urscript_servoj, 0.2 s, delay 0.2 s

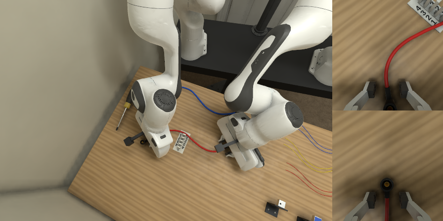R joints -10 21 4 128 -55 18 -92, 642 -406 15, 31 -27 -91, -68 -73 -1, 40. L joints 84 48 -47 104 85 30 111, 593 -98 16, 30 -39 -87, -79 -61 0, 40. Camera 736 -229 711, -31 -19 -93, -28 95 -10
servoj([-0.1763, 0.3680, 0.0668, 2.2332, -0.9637, 0.3201, -1.6138]) # right
rq_move(128) # right
servoj([1.4748, 0.8462, -0.8212, 1.8229, 1.4810, 0.5267, 1.9435]) # left
rq_move(128) # left

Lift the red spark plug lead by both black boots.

rq_move(255) # right
rq_move(255) # left
